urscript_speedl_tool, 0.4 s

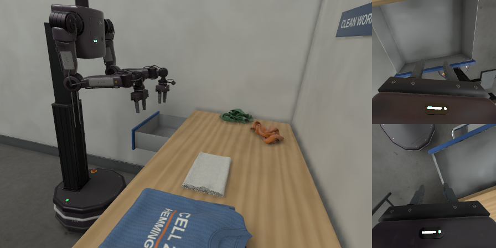R -256 445 1371, 6 99 8, 53 -10 84, 48. L -146 450 1612, -1 100 -8, -51 -8 -86, 48. Base. Camera 1372, 2 36 93, 100 -7 0

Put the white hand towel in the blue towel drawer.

speedl(in_tool([0.003, 0.013, 0.013, -0.01, 0.05, -0.18]), a=5) # right
rq_move(143) # right
speedl(in_tool([0.031, -0.003, 0.002, -0.05, -0.08, -0.12]), a=5) # left
rq_move(144) # left
set_base([0.000, 0.000, 0.000])
